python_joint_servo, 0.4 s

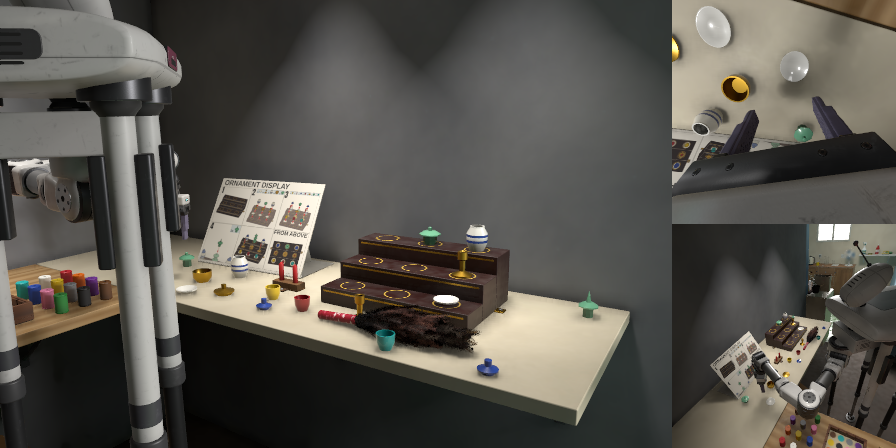R joints -43 92 86 115 86 93 127, 670 -113 134, 0 0 -100, 33 94 0, 75. Torso joints 639. Base. Camera -1023 -320 485, 97 -17 -20, -17 -98 -2
arm.servo_j([-0.749, 1.607, 1.493, 2.012, 1.509, 1.625, 2.216])
arm.gripper.move(0.075)
torso.move(0.639)
base.move(0.000, 0.000, 0.000)

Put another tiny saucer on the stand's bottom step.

arm.servo_j([-0.832, 1.556, 1.563, 2.074, 1.579, 1.585, 2.524])
